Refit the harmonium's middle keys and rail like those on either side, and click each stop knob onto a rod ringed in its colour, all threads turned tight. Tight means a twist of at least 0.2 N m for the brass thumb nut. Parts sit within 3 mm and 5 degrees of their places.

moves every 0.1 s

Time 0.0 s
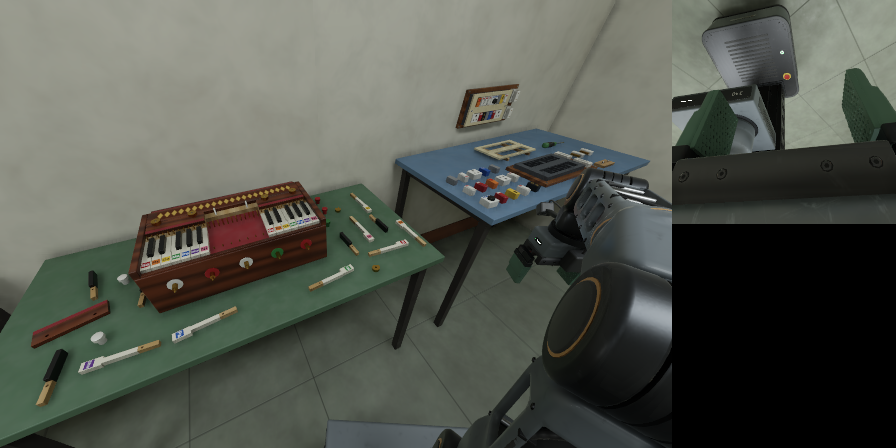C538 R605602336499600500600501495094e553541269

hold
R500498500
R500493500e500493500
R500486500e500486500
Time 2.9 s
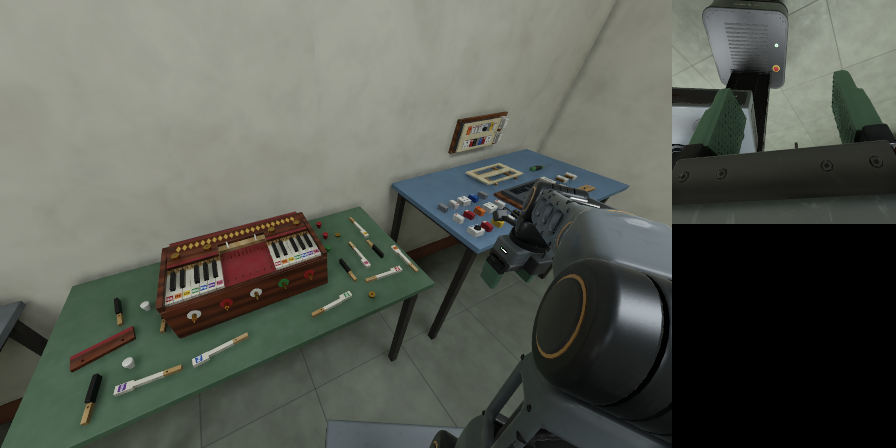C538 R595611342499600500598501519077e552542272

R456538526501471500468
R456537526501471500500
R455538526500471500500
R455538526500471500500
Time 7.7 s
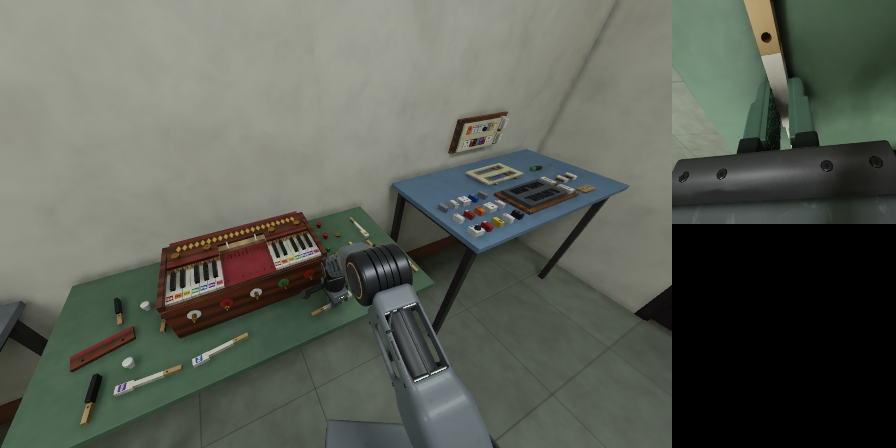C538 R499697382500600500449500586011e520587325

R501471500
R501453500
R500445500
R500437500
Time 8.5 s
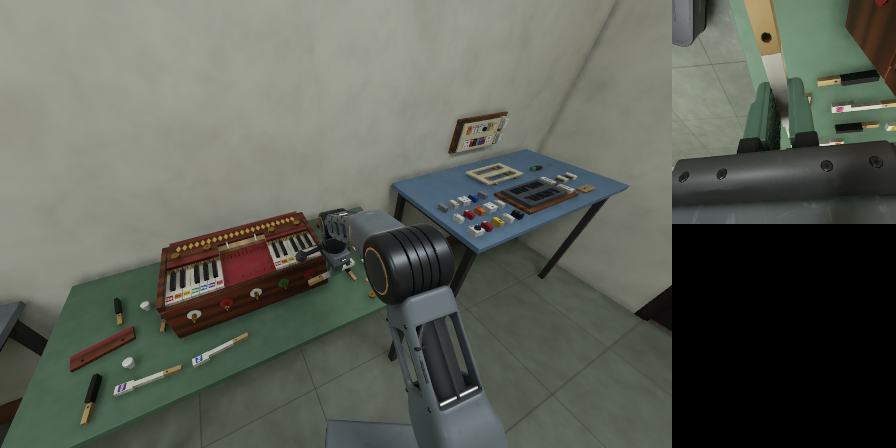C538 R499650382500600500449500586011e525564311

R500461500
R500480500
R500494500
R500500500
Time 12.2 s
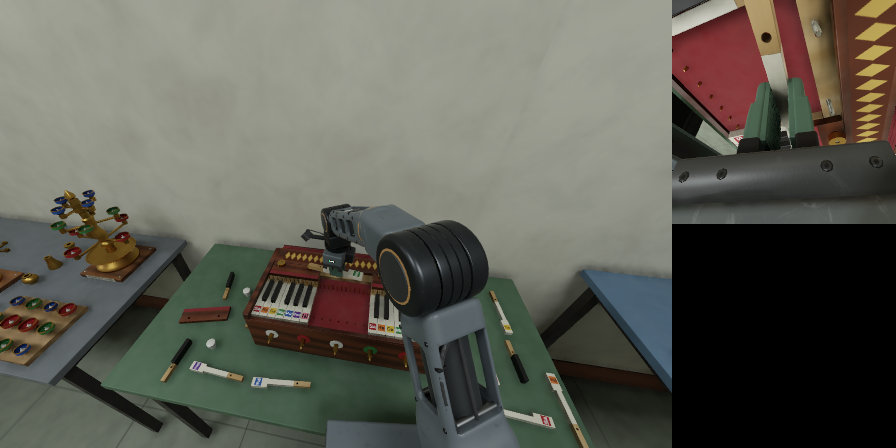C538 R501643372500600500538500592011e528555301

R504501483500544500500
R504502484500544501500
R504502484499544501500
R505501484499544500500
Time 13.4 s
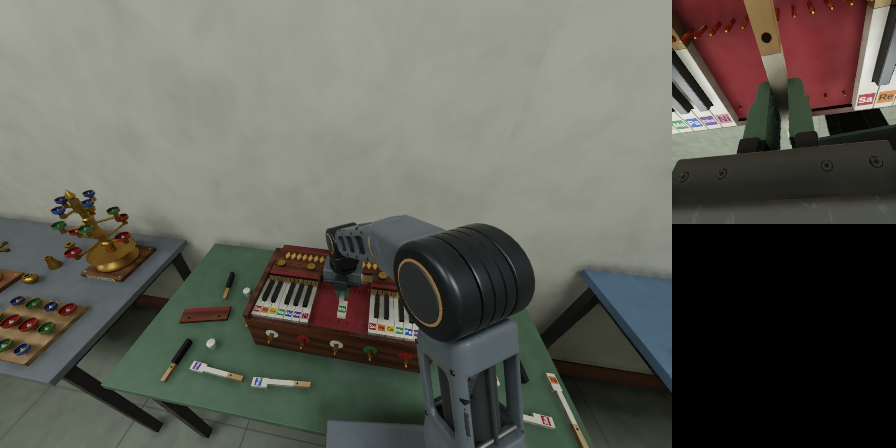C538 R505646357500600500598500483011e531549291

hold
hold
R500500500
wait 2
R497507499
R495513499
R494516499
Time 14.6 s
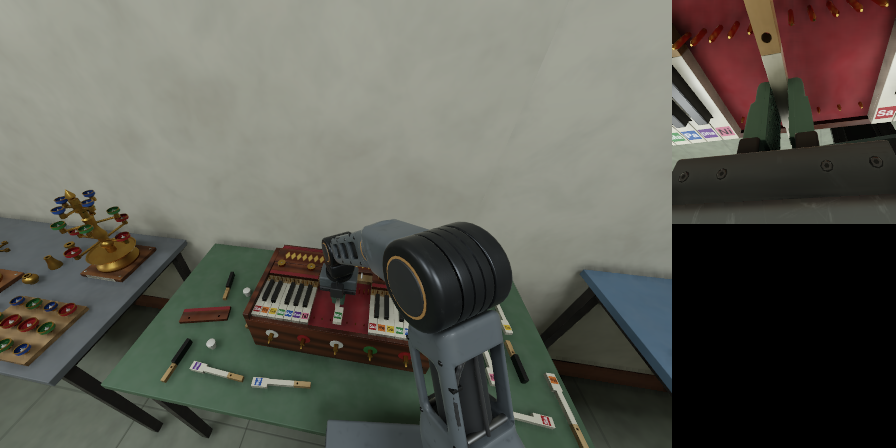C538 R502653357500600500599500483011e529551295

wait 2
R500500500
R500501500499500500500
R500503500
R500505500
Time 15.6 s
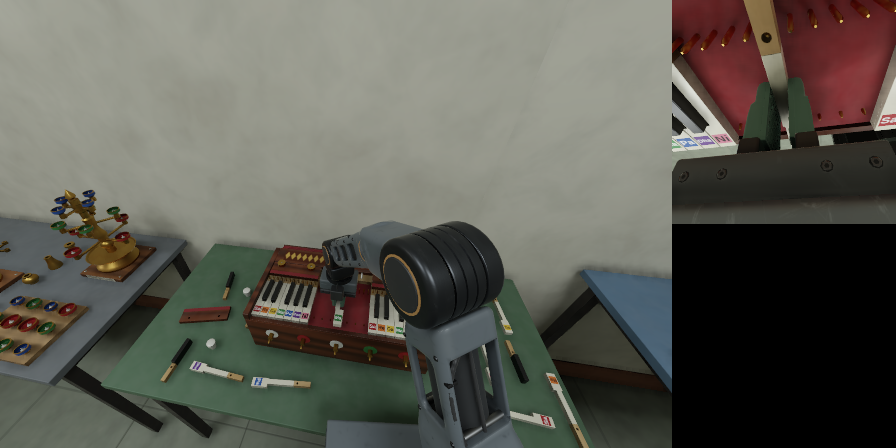C538 R502656357500600499599500483011e528552296

R500505500
R500505500
R500506500
R500506500
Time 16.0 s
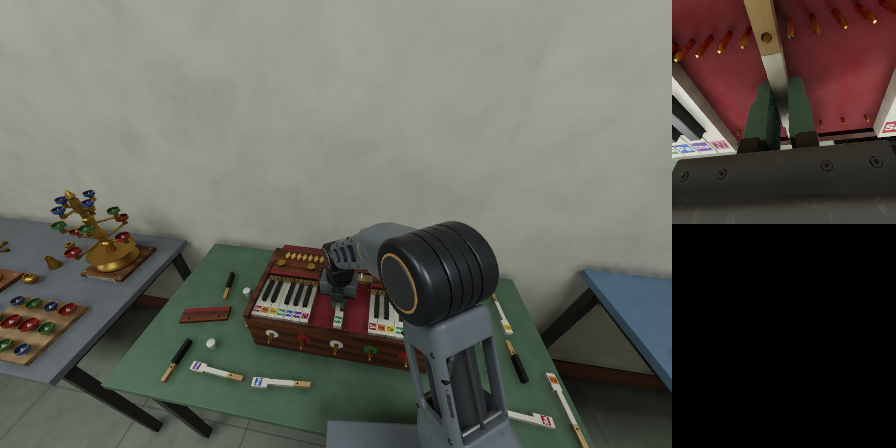C538 R502658357500600499599500483011e528553298

R500505500
R500504500
R500503500
hold
R500500500
hold
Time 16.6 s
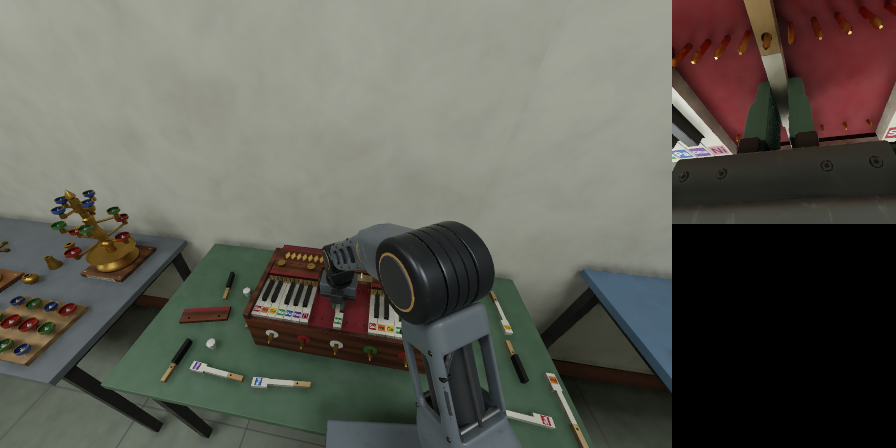C538 R502659357500600499599500483011e527553298

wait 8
R500500500500500500510
R500500500500500500506
hold
hold
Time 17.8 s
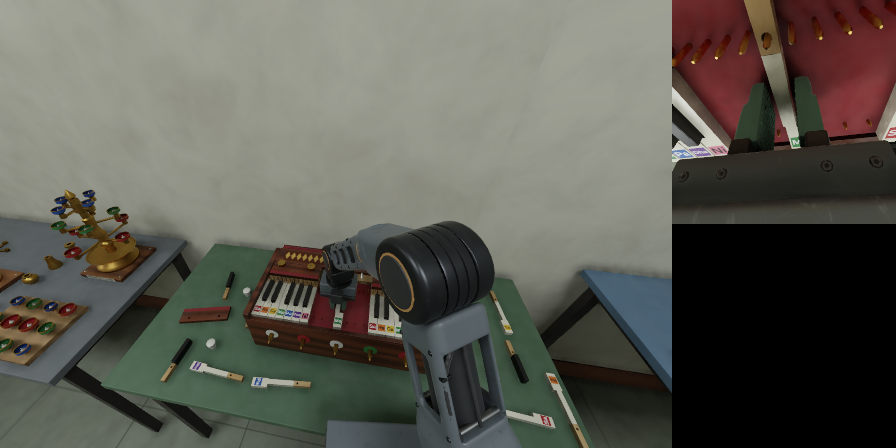C538 R502659357500600499599500483021e527553298

hold
hold
hold
hold
R500487500
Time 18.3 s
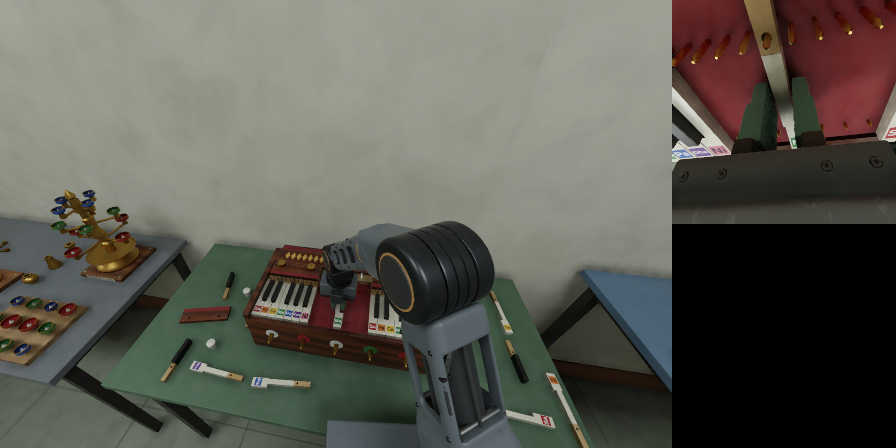C538 R502659357500600499599500483017e527553298

R504475499500498500500
R521475496500493500500
R540484491500488500523
R553493487500484500500
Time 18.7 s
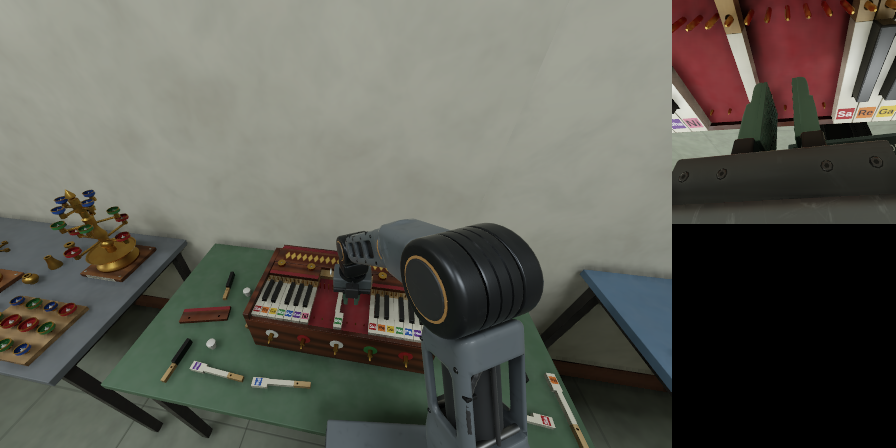C538 R514650354499600499600501495017e533549292

R559498484500482500500
R561500482500481499500
R561500481500481499500
R560500479500481499500
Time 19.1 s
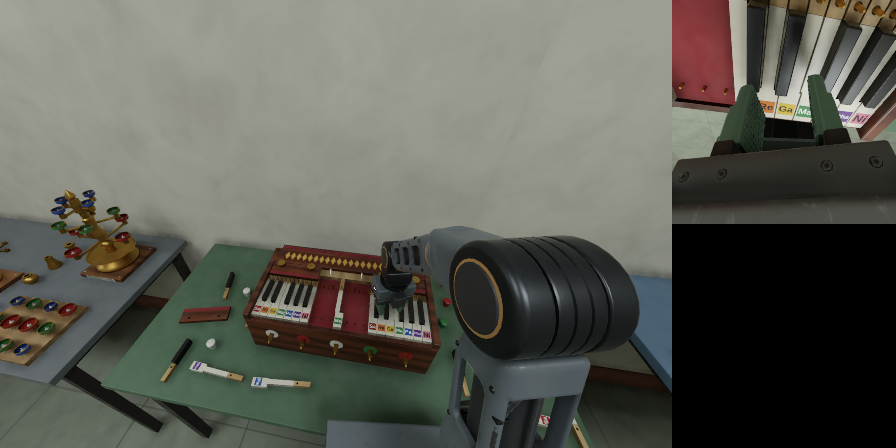C538 R539650347499600499597501523040e542544284

R560501477500481499500
R559501476500481499500
R560501475500481499500
R559500474499481499500
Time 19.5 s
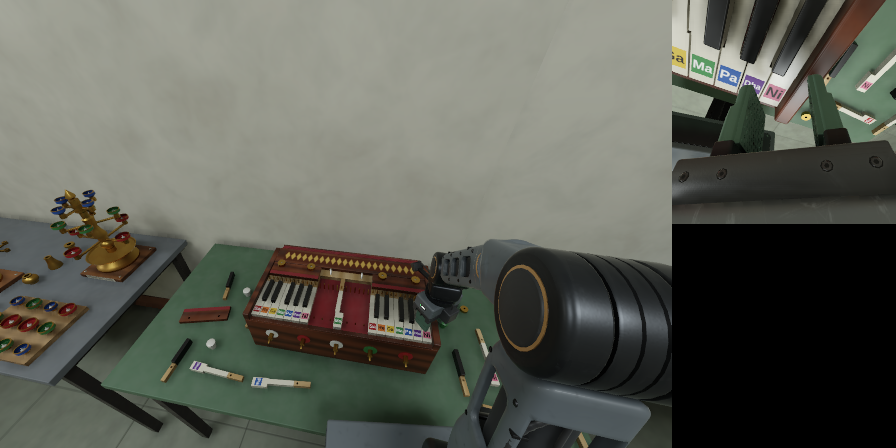C538 R564650337499600500588501548040e548542277

R558502472499481499500
R556507471500482499500
R554515471500482499500
R552523471499482499500
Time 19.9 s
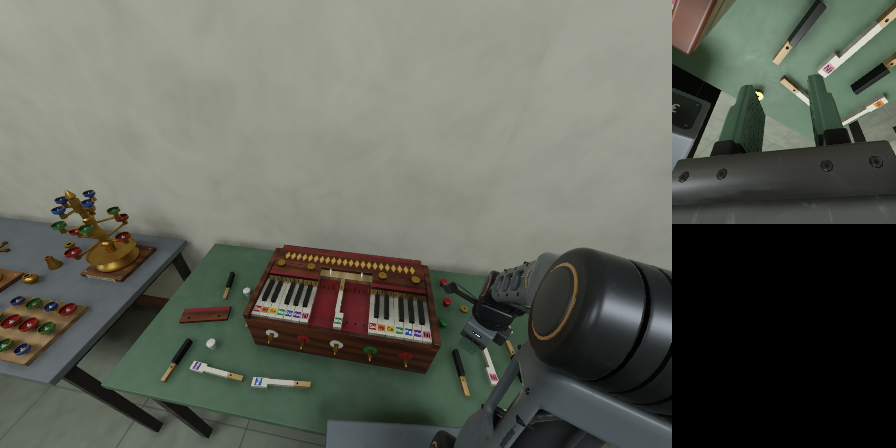C538 R587654325499600500572501570040e554542275

R549529471499483499500
R549532470500483499500
R548533470500483499500
R547533469500483499500
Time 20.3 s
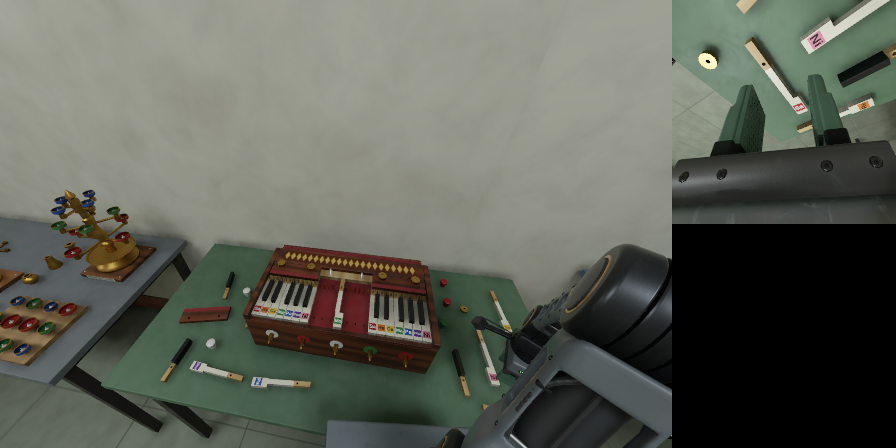C538 R607667313499600500552500585040e568547280

R545533468499483499500
R545532468499483499500
R542531469500484499500
R535527473500487499500
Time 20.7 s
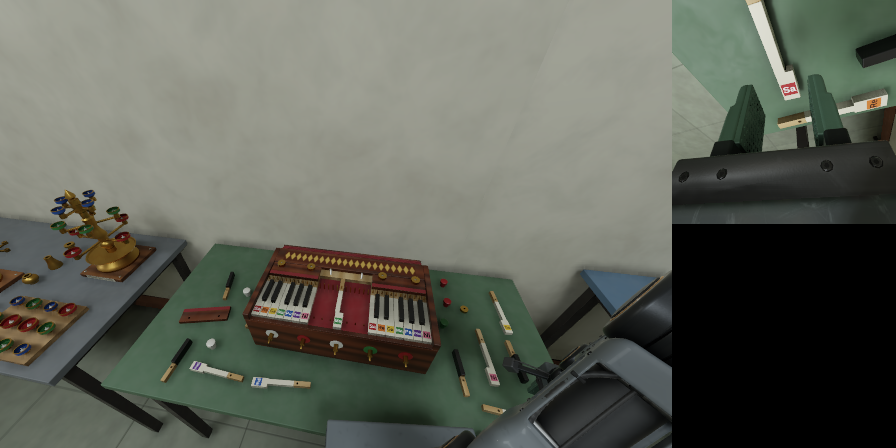C538 R624680300500600500531500595040e585555280

R526520480500490499500
R515511489500494499500
hold
hold
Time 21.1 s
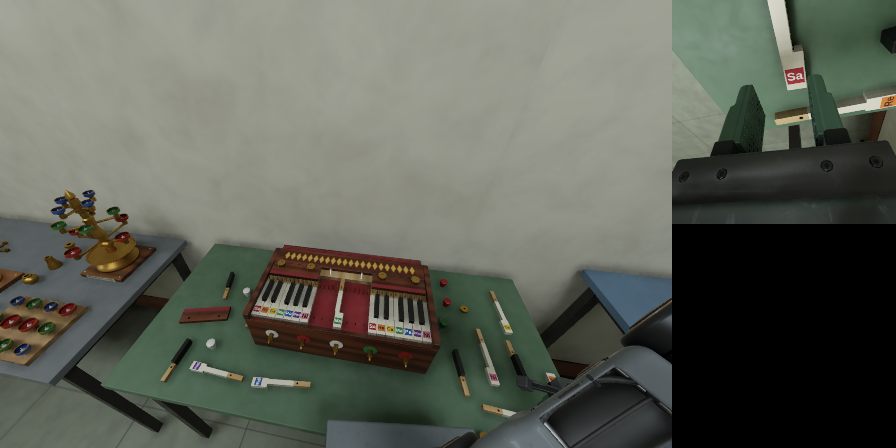C538 R630684296500600500524500597040e592560278

R500501500499500500500
R500501500
hold
R498501501500500500486
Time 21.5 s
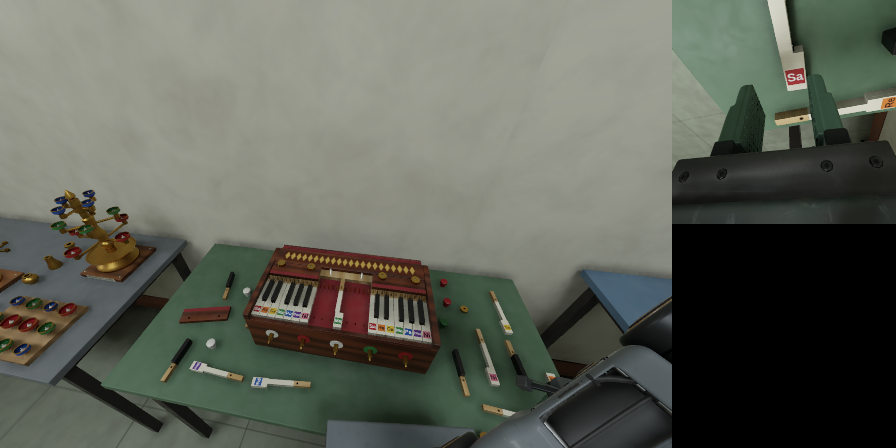C538 R630684296500600500524500597040e592560279

R490507504
R481514507
R475519509
R476520509501499500500
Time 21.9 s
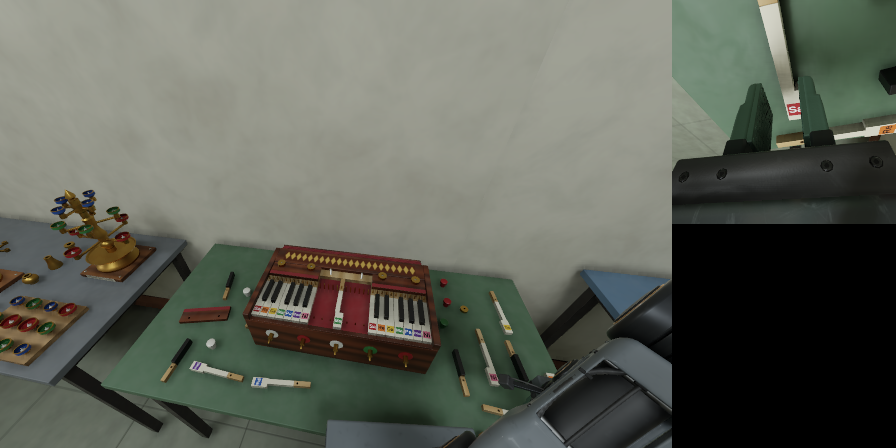C538 R622691298500600499524500597026e592562282

R483519506
R493515503
R498510501
R500505501
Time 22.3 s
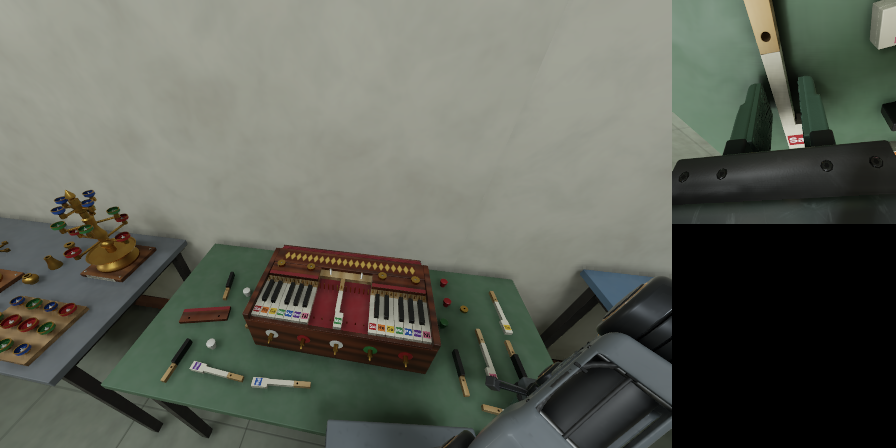C538 R618696300500600500523500597026e594565286

R500502500
hold
hold
R500500500500500500474
hold
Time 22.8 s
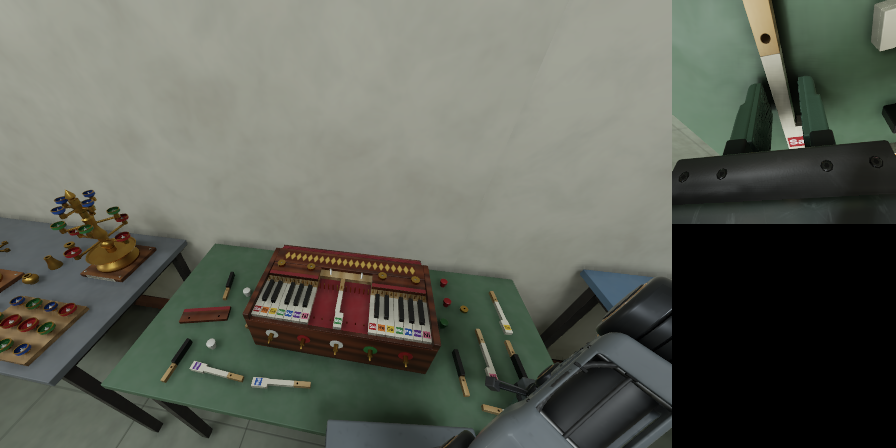C538 R618697300500600500523500597026e595566286

hold
hold
hold
hold
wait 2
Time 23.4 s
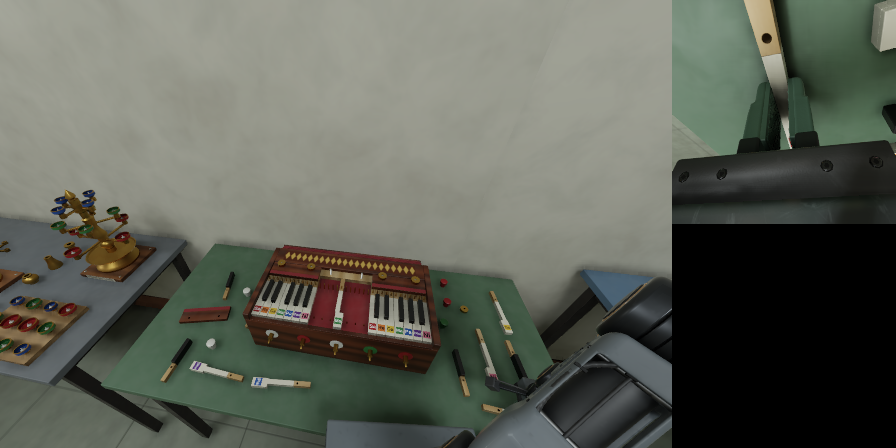C538 R618697300500600500523500597011e595566286

R500486500
R498471501500501500500
R490458507500505500500
R481452515500508500500
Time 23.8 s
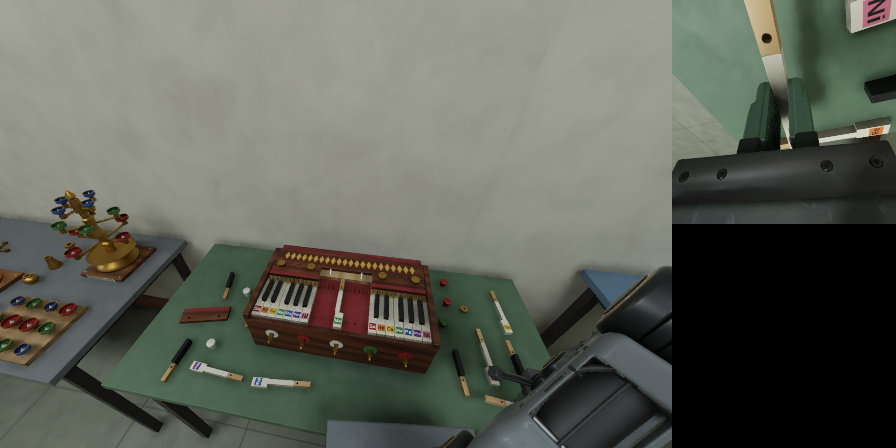C538 R616683302500600500528500596011e587558283

R472449521500511500500
R467449524500512501500
R465450525500513501500
R465450525500513501500
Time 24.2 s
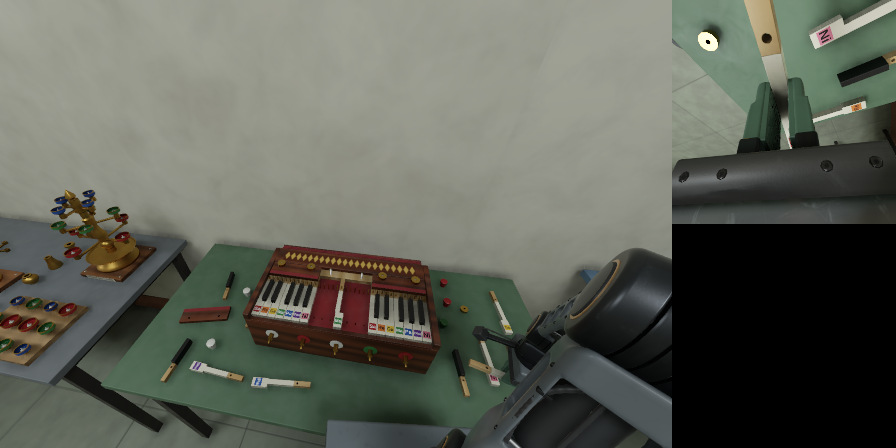C538 R602662311501600500544500590011e566546277

R463452525500514501500
R460457527500515501500
R453472531500517501500
R446486534500518501500
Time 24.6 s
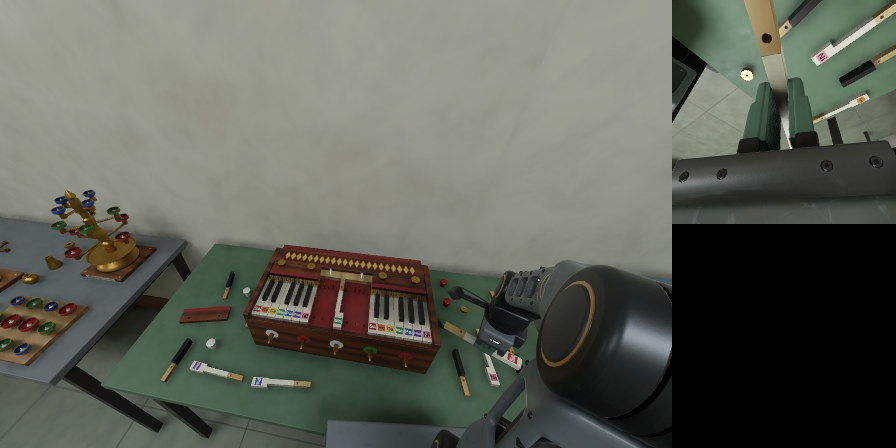C538 R584647323500600499563500577011e552541269

R443495534501519501500
R441496533501520501500
R441497531501519501500
R440497531500519501500
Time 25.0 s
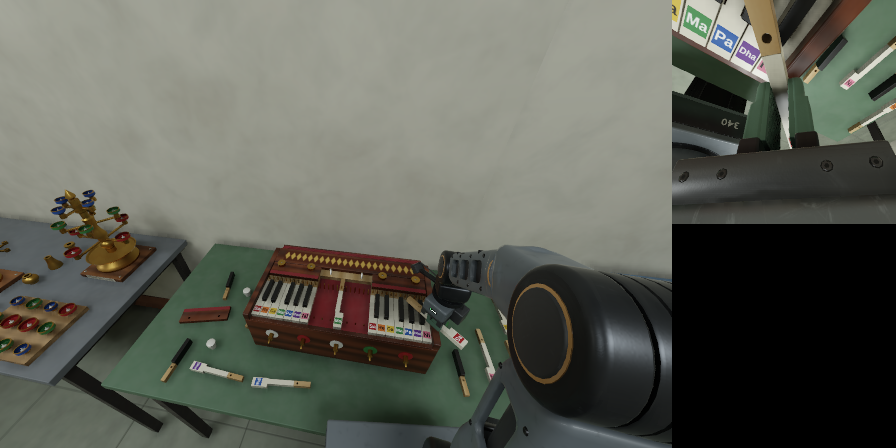C538 R560645336501600500582500557011e547541271

R440497529500519501500
R438497528501519501500
R437498526501519501500
R437500524500519501500
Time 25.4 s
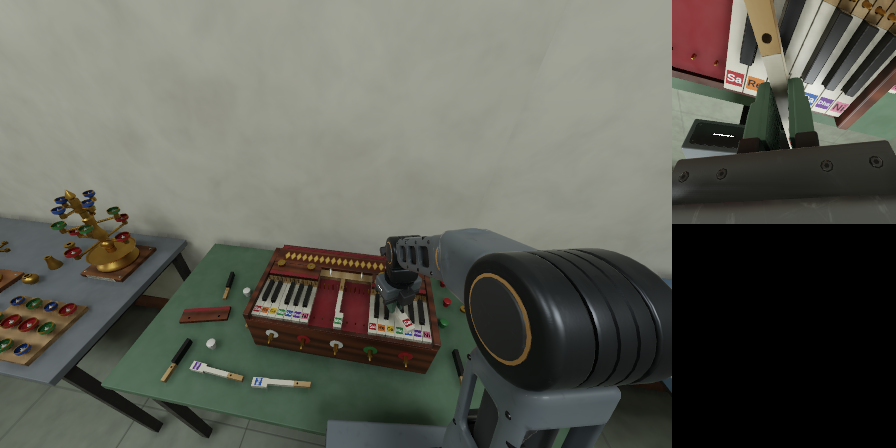C538 R538644346501600500593500536011e542543278

R436501523500519501500
R436501521501519501500
R435500519501519501500
R434501518500519501500
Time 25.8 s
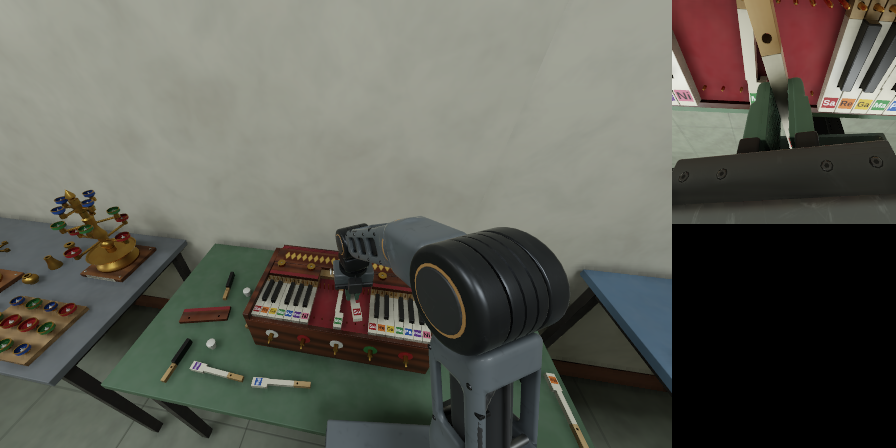C538 R511644354501600500600499509011e534546287

R435502516500519501500
R438506514500518501500
R457516509500513501500
R479525505
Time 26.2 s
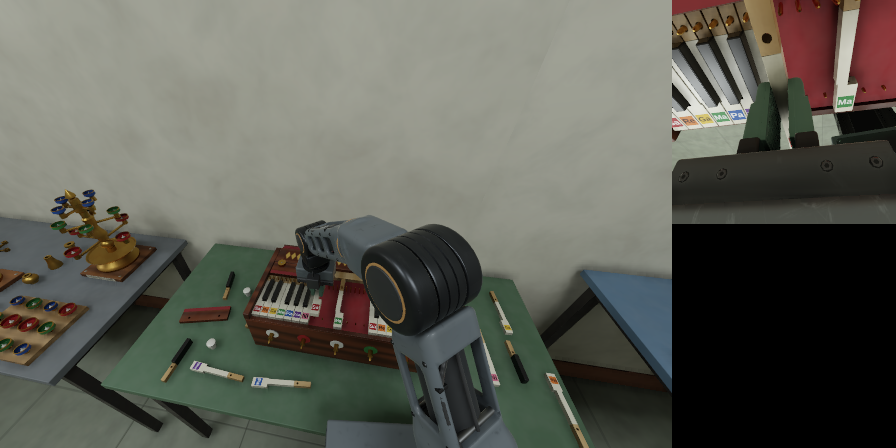C538 R488647359500600499599499485011e523553296

R493519502501502501500
hold
hold
hold
R500501500
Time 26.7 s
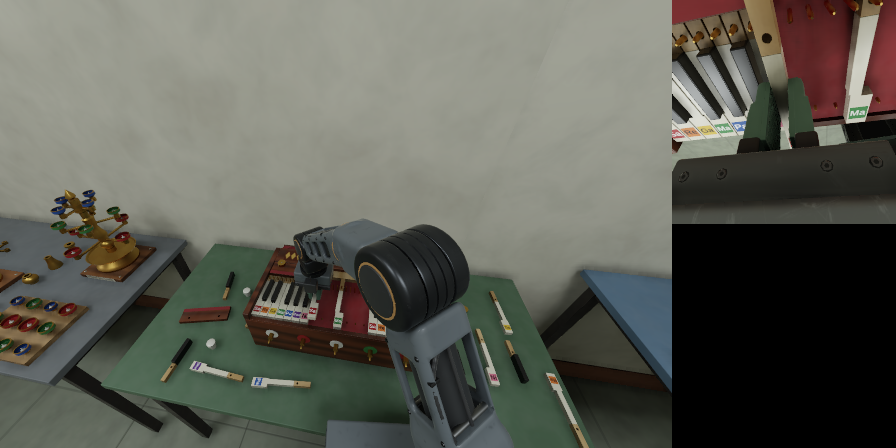C538 R486652360500600500599500483011e521555298

R500502500499500500500
R500503500
R500504500499500500500
R500505499
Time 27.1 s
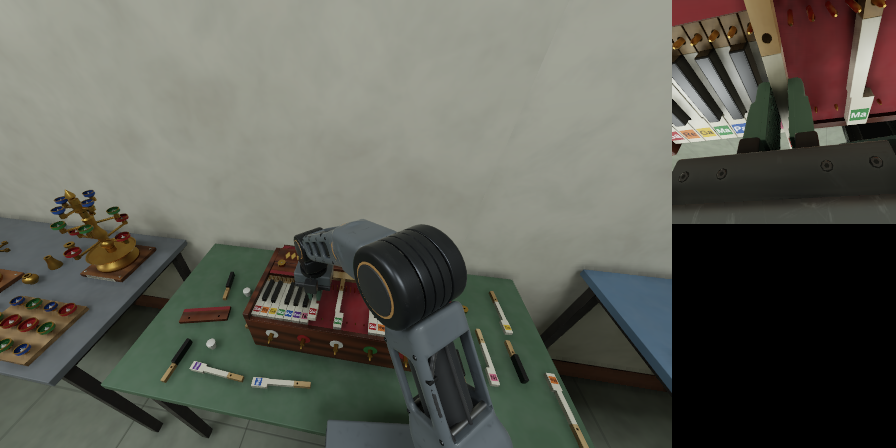C538 R486653360500600499599500483011e521555298

R501505500
R501505500
R500505500
R500505500
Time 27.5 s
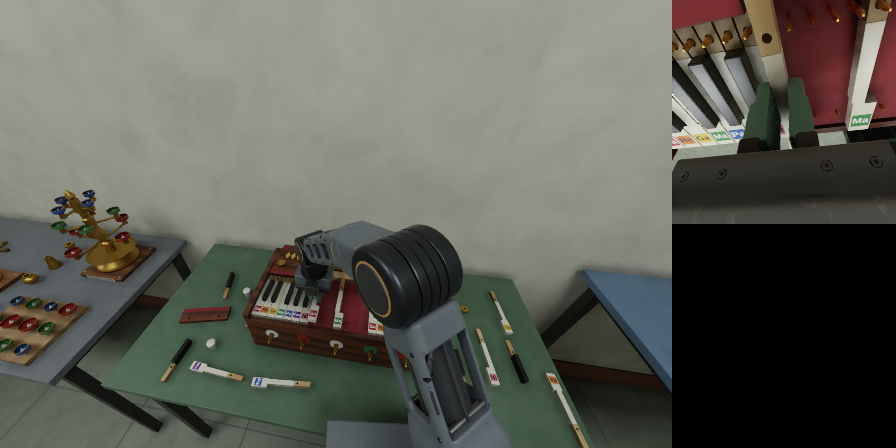C538 R486655360500600499599500483011e521556299

R500505500
R500505500
R500506500
R500505500
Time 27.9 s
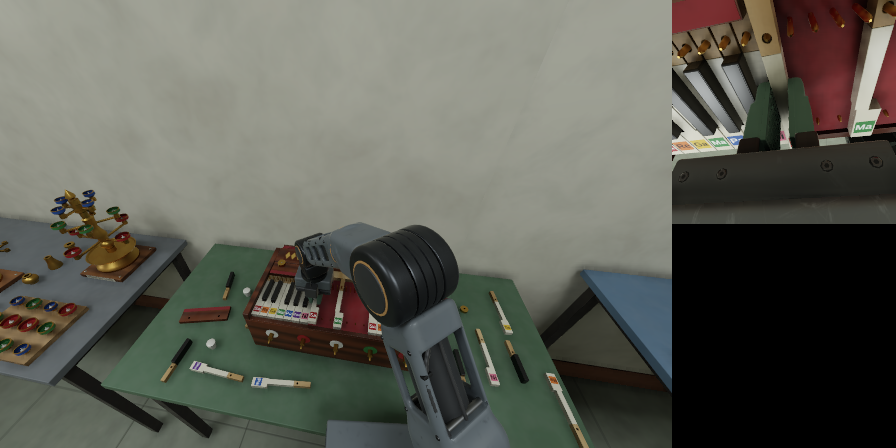C538 R486657360500600499599500483011e520557300

R500503500
hold
hold
R500501500499500500510
R500500500499500500506
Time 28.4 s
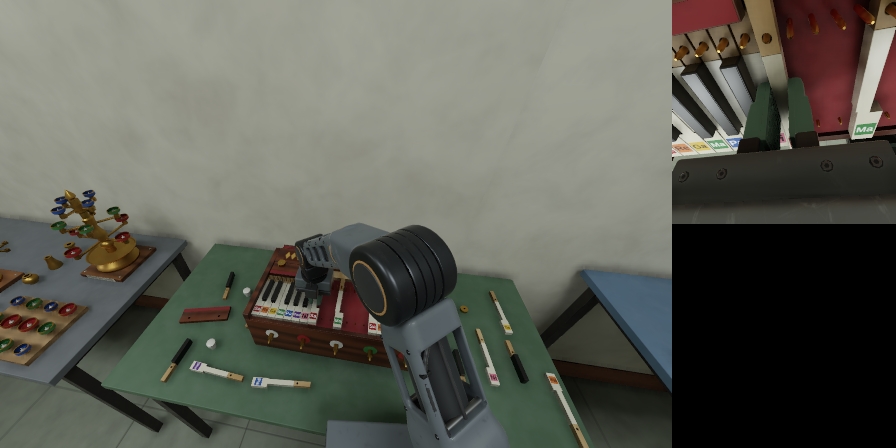C538 R486658360499600499599500483011e520557301

hold
hold
hold
hold
